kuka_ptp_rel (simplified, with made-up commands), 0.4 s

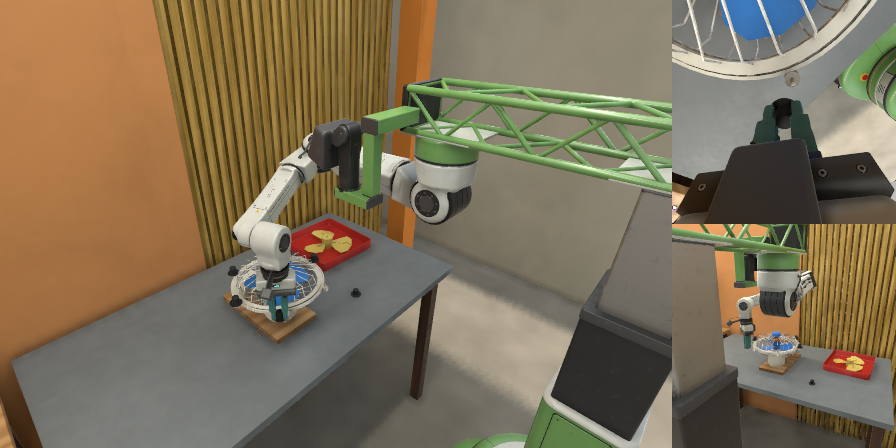R joints 0 97 -110 110 -90 69 -32, 573 318 181, 0 0 -100, -63 -78 0, 18. Torso joints 449. Base. Camera -91 765 873, 62 -62 -48, -71 -71 -1

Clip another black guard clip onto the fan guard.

PTP_REL {A1 5.57, A2 2.18, A3 1.33, A4 3.21, A5 1.27, A6 0.49, A7 -10.87}
GRIP(0.0)
